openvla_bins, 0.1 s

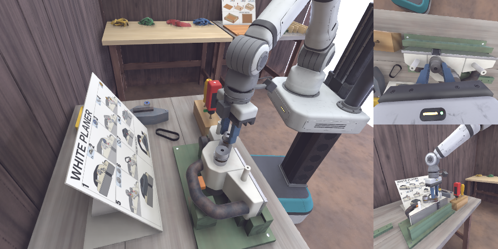R 116 29 563, -5 78 63, 39 59 -70, 31. Base. Camera 537, 4 -78 -63

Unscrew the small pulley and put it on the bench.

128 128 128 126 160 155 72 128 128 128
